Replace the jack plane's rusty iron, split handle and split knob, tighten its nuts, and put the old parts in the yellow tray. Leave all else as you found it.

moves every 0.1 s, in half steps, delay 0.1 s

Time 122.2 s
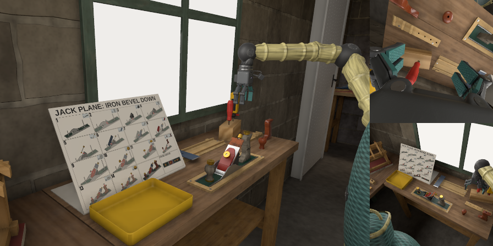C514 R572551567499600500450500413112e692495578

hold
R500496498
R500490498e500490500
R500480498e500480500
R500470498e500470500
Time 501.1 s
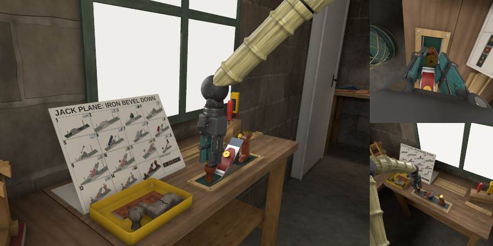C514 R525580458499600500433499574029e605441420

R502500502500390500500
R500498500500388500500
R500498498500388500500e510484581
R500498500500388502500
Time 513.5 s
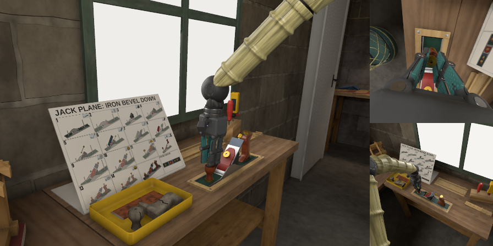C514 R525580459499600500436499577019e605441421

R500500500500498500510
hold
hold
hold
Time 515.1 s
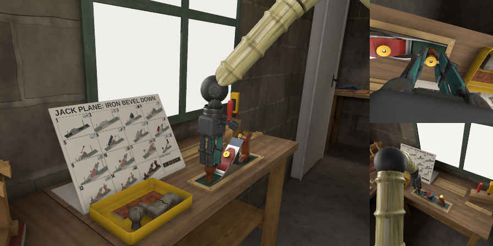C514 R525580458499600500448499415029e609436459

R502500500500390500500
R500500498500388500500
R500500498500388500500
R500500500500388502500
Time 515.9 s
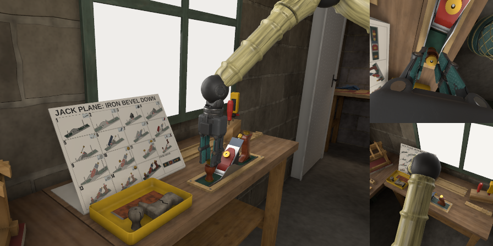C514 R525580459499600500591501458029e614447489

R500500500500388500500
R500500498500390500500
R500500498500388500500e510540551
R500500500500388500500
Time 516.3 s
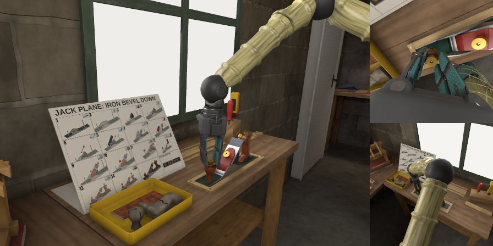C514 R525580458499600500592501540029e616455500

R500500500500388500500
R500500498500390500500
R500500498500394500483e507536537
R500500500500426500500
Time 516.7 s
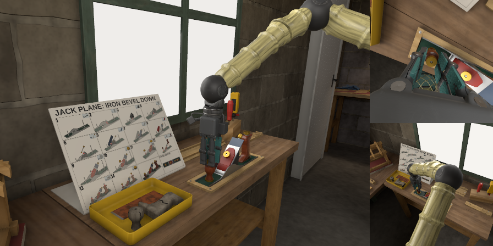C514 R525580458499600500531500595029e617462508

R500500500500470500500
hold
hold
R500500498500532500500e496468472
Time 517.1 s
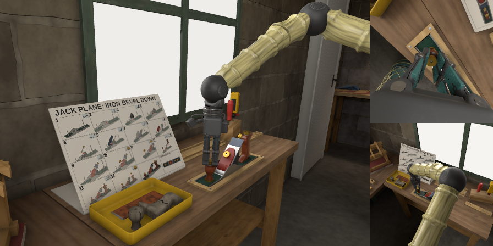C514 R525580459499600500508500600019e617464509

R500500500500576500490
R500500498500604500500
R500500498500612500500
R500500500500614500500
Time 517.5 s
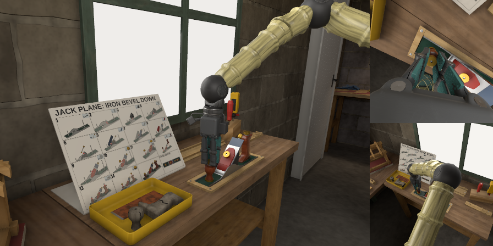C514 R525580459499600500562501579019e616454500

R500500498500616500500
R500502498500620500500
R500502498500620498500
R500502498500618498500
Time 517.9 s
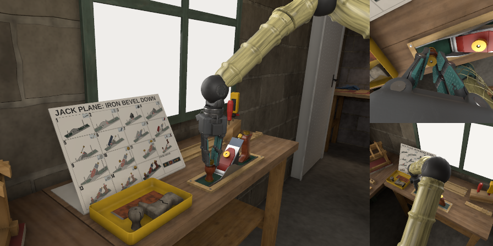C514 R525580459499600499600501502019e614446488

R500502498502618498500
R500502498502618498500
R500502498500618498500e488476427
R500502498500618498500
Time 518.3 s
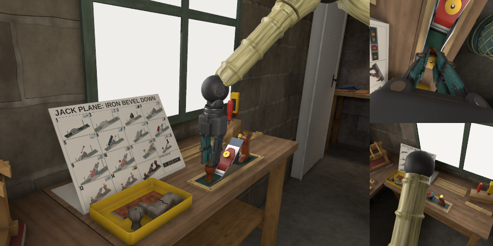C514 R525580459498600499565501424019e611439472

R500502500500618498500
R500502498500620498500
R500502498500620498500
R500502498500596498500
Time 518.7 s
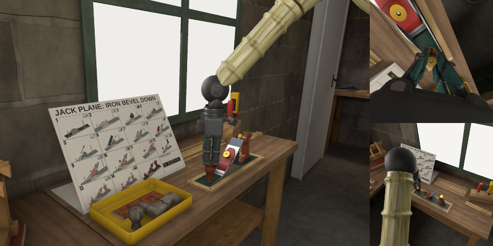C514 R525580459498600500492499400019e610436459

R500500500500550498500
hold
R500500500
hold
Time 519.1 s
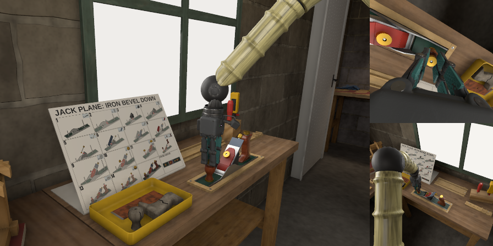C514 R525580459499600500451499413019e608436450

R500500498500524500500
R500502498500568500500
R500502498500582500500
R500500498500550500500
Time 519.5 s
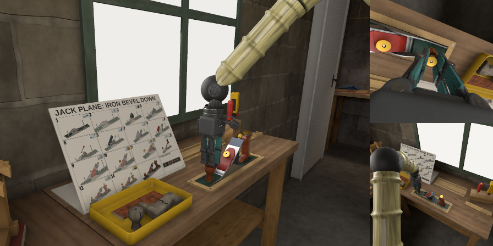C514 R525580459499600500433499426019e608436446

hold
R500500500
hold
R500502500500524500500
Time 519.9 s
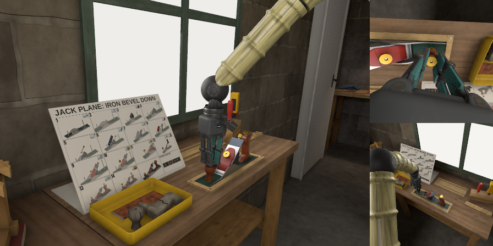C514 R525580459499600500419499441020e607436442

R500502500500566500500e495506461
R500502500500600498500
R500502498500612498500
R500502498500614500500
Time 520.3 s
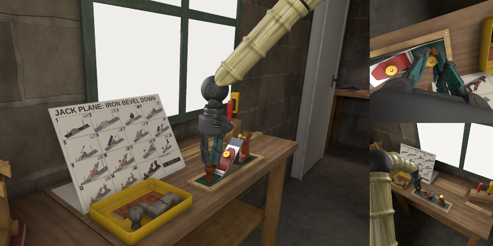C514 R525580459499600499403499478020e607437435

R500502500500614500500
R500502500500596498500
R500500500500550498500
hold
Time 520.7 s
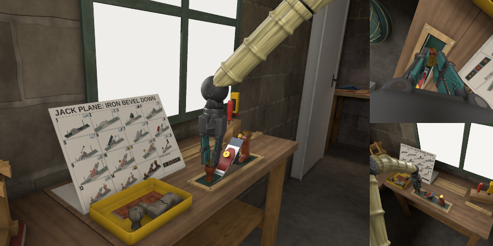C514 R525580459499600500415499552019e605441421

hold
R500500500500502502515
hold
hold
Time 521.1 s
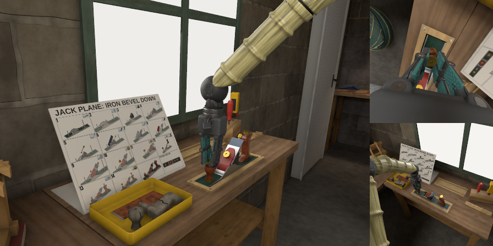C514 R525580459499600500418499557020e605441420

hold
hold
hold
R500490500e504492506
R502478498500500500540e509482515
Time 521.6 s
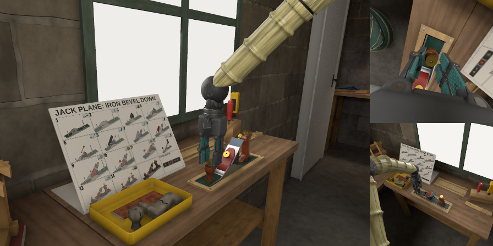C514 R525580458499600500418499557034e605441420

R506460494500500500540e520464524
R513444491500500498540e534448533
R523422482500500500540e548432522
R534410471500500500536e558426497
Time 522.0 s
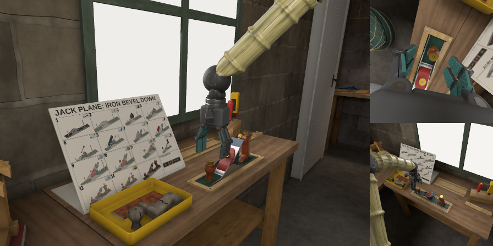C514 R527570457499600500418499557079e609434424

R539402465e566424499
R539406465e567430495
R532420472e557446486
R526438478
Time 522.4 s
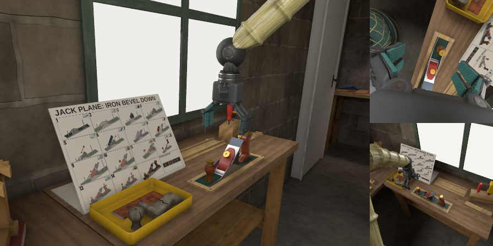C514 R535550450498600500418498557111e623418424

R517458483e531474494
R509474489e517482507
R504488496
hold
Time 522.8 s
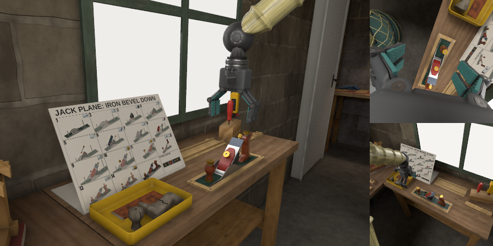C514 R538542447499600500418499558111e631411423

R500500500
hold
hold
hold
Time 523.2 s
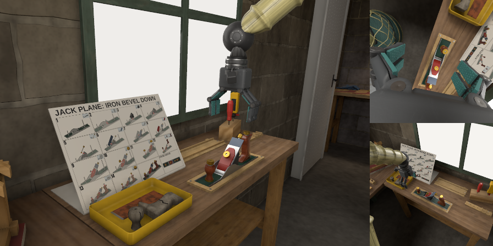C514 R538542447499600500418499557111e631411423

hold
hold
hold
hold
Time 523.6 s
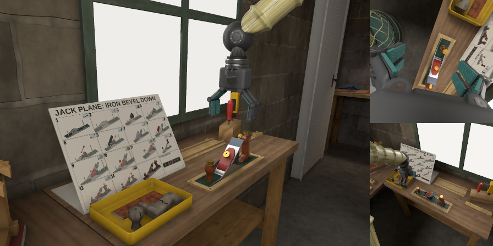C514 R538542447499600500418499557111e631411423

hold
hold
hold
hold
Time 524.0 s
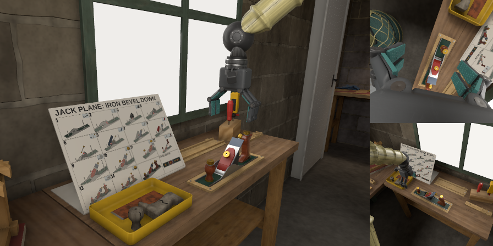C514 R538542447499600500418499557111e631411423

done
